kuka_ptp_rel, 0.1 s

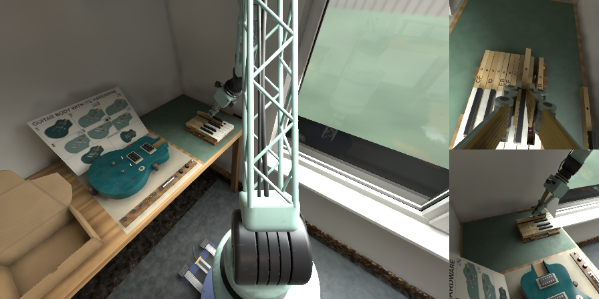R joints 53 40 117 -91 -27 44, 636 -543 958, 58 -1 -82, -1 -100 0, 9. Torso joints 146. Base. Camera 28 145 1577, 42 -56 -72, -80 -60 0

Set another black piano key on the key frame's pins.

PTP_REL {A1 0.02, A2 0.05, A3 0.01, A4 0.08, A5 -0.01, A6 -0.11}
GRIP(0.0)
